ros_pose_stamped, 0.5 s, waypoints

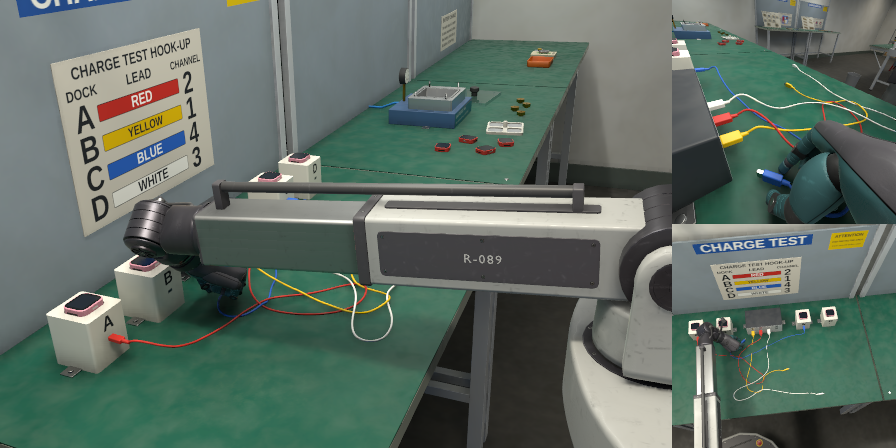R 687 -278 18, 26 -44 -86, -92 -39 -8, 8, tips 15 28 122, 15 67 123, 6 36 87, -9 31 78, -19 32 71. Base. Camera 304 737 590, 15 -90 -40, -99 -15 -3
pose: {position: {x: 0.6869, y: -0.2781, z: 0.0180}, orientation: {x: 0.799, y: -0.539, z: 0.241, w: 0.115}}
gripper: {position: 0.0081}
thumb: {thumb_x: 0.0149, thumb_y: 0.0284, thumb_z: 0.1222}
index: {index_x: 0.0154, index_y: 0.0666, index_z: 0.1226}
middle: {middle_x: 0.0059, middle_y: 0.0364, middle_z: 0.0867}
ring: {ring_x: -0.0086, ring_y: 0.0311, ring_z: 0.0782}
little: {little_x: -0.0186, little_y: 0.0318, little_z: 0.0706}
base: {forward: 0.0000, left: 0.0000, turn_left: 0.000}

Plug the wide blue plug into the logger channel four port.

pose: {position: {x: 0.6882, y: -0.2805, z: 0.0142}, orientation: {x: 0.799, y: -0.539, z: 0.241, w: 0.115}}
gripper: {position: 0.0082}
thumb: {thumb_x: 0.0150, thumb_y: 0.0282, thumb_z: 0.1222}
index: {index_x: 0.0154, index_y: 0.0668, index_z: 0.1226}
middle: {middle_x: 0.0057, middle_y: 0.0360, middle_z: 0.0870}
ring: {ring_x: -0.0086, ring_y: 0.0312, ring_z: 0.0783}
little: {little_x: -0.0183, little_y: 0.0320, little_z: 0.0710}
base: {forward: 0.0000, left: 0.0001, turn_left: 0.000}
